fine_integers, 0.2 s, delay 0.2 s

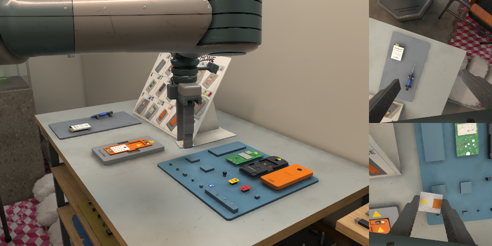R 540 -400 63, 0 0 -100, -67 -74 0, 46. L 611 166 258, 0 0 -100, 0 100 0, 128. Base. Camera -183 -810 402, 82 47 -33, 50 -87 0
53955,-39959,6297,29318,-11262,29,4559,61147,16626,25837,18,-31399,-34,12800,0,0,0

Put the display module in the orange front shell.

53473,-32273,7316,24473,-19651,24,4335,61207,16659,25869,18,-31410,-9,12800,2,0,-2
